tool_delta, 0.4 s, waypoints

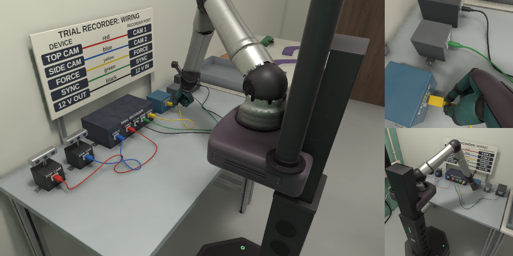R -68 657 1240, -59 80 -1, 50 38 78, 0, tips 11 44 123, 16 55 126, 7 45 63, -10 43 56, -22 42 51. Base. Camera 1502, 2 54 84, 100 -3 0

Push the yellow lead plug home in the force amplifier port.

R507494506501502498500t507525488i506470485m500500500r500500500l500500500 B501500501
